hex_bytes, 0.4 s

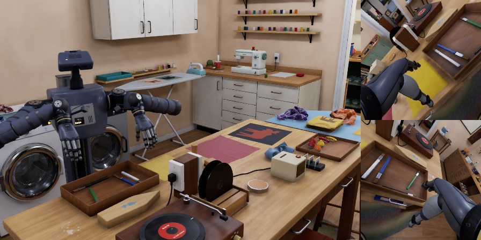R -472 582 1381, 0 100 0, 53 0 -85, 96, tips 15 -12 123, 21 106 124, 4 106 125, -13 107 122, -28 104 102. L -194 606 1559, 0 100 0, -53 0 85, 96, tips 15 12 123, 21 -106 124, 4 -106 125, -13 -107 122, -28 -104 102. Base. Camera 734, -1 30 95, 100 2 0

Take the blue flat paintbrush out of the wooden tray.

8008008008008008000008008008008008008008008008008008008008008008007F98028038008008000008008008008008008008008008008008008008008008008008005D3
